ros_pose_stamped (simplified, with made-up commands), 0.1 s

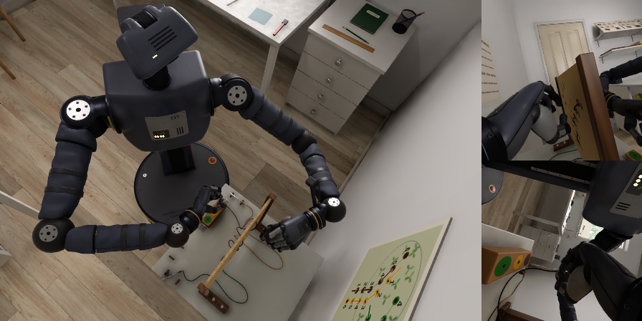R 343 130 849, 0 90 -43, -100 3 6, 0, tips 17 37 106, 20 52 108, 6 45 64, -10 42 58, -22 41 52. L 517 190 969, -11 -81 -57, -41 56 -72, 8, tips 18 -30 106, 18 -63 108, 6 -43 74, -10 -40 66, -21 -39 60. Base. Camera 645 14 1791, -40 20 -89, 28 96 9
right_pose: {position: {x: 0.3426, y: 0.1302, z: 0.8489}, orientation: {x: -0.577, y: 0.619, z: 0.388, w: 0.365}}
right_gripper: {position: 0.0000}
right_thumb: {thumb_x: 0.0174, thumb_y: 0.0369, thumb_z: 0.1057}
right_index: {index_x: 0.0197, index_y: 0.0520, index_z: 0.1076}
right_middle: {middle_x: 0.0064, middle_y: 0.0448, middle_z: 0.0645}
right_ring: {ring_x: -0.0104, ring_y: 0.0415, ring_z: 0.0575}
right_little: {little_x: -0.0218, little_y: 0.0413, little_z: 0.0522}
left_pose: {position: {x: 0.5169, y: 0.1898, z: 0.9688}, orientation: {x: 0.161, y: -0.872, z: 0.440, w: 0.142}}
left_gripper: {position: 0.0080}
left_thumb: {thumb_x: 0.0181, thumb_y: -0.0303, thumb_z: 0.1065}
left_index: {index_x: 0.0180, index_y: -0.0632, index_z: 0.1079}
left_middle: {middle_x: 0.0060, middle_y: -0.0434, middle_z: 0.0740}
left_ring: {ring_x: -0.0098, ring_y: -0.0399, ring_z: 0.0658}
left_little: {little_x: -0.0212, little_y: -0.0393, little_z: 0.0596}
base: {forward: 0.0000, left: 0.0000, turn_left: 0.000}

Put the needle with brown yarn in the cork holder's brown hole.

right_pose: {position: {x: 0.3427, y: 0.1302, z: 0.8487}, orientation: {x: -0.577, y: 0.619, z: 0.388, w: 0.365}}
right_thumb: {thumb_x: 0.0185, thumb_y: 0.0399, thumb_z: 0.1048}
right_index: {index_x: 0.0202, index_y: 0.0487, index_z: 0.1057}
right_ring: {ring_x: -0.0105, ring_y: 0.0417, ring_z: 0.0574}
right_little: {little_x: -0.0212, little_y: 0.0405, little_z: 0.0527}
left_pose: {position: {x: 0.5169, y: 0.1897, z: 0.9689}, orientation: {x: 0.160, y: -0.872, z: 0.439, w: 0.141}}
left_gripper: {position: 0.0081}
left_thumb: {thumb_x: 0.0182, thumb_y: -0.0302, thumb_z: 0.1065}
left_index: {index_x: 0.0180, index_y: -0.0629, index_z: 0.1077}
left_middle: {middle_x: 0.0058, middle_y: -0.0437, middle_z: 0.0736}
left_ring: {ring_x: -0.0099, ring_y: -0.0402, ring_z: 0.0655}
left_little: {little_x: -0.0212, little_y: -0.0395, little_z: 0.0600}
